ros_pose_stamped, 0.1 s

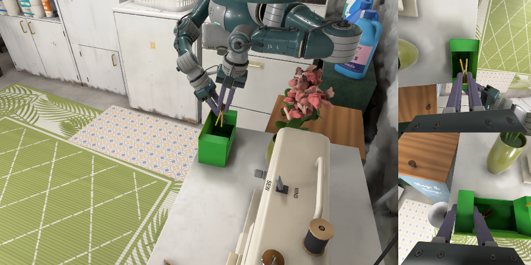R 174 184 81, -45 36 -82, 62 78 0, 35. L 224 262 178, 8 -19 -98, 84 -52 16, 11. Camera 562 895 651, -29 -72 -63, -92 38 0
right_pose: {position: {x: 0.1741, y: 0.1840, z: 0.0811}, orientation: {x: -0.314, y: -0.900, z: -0.100, w: 0.285}}
right_gripper: {position: 0.0349}
left_pose: {position: {x: 0.2238, y: 0.2623, z: 0.1785}, orientation: {x: 0.872, y: 0.478, z: -0.012, w: 0.101}}
left_gripper: {position: 0.0107}

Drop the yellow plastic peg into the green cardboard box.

right_pose: {position: {x: 0.1739, y: 0.1840, z: 0.0811}, orientation: {x: -0.313, y: -0.901, z: -0.099, w: 0.285}}
right_gripper: {position: 0.0320}
left_pose: {position: {x: 0.2135, y: 0.2518, z: 0.1798}, orientation: {x: 0.870, y: 0.480, z: -0.037, w: 0.110}}
left_gripper: {position: 0.0082}
